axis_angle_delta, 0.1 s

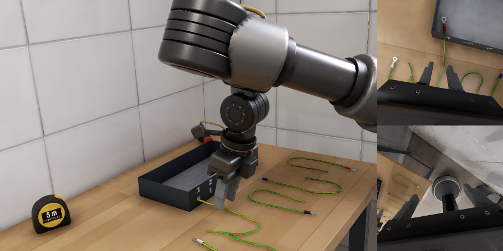R 489 15 1131, 0 0 -100, 0 -100 0, 110. L 282 545 885, 19 18 -97, 71 -70 1, 33. Camera -516 699 1298, 95 -10 -29, -13 -99 -6

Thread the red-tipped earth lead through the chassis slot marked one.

right position: 0.0 0.0 0.0
left position: 0.1 -0.4 -0.2; rotation: 0.85 0.53 0.01 0.5; gripper: 2.7
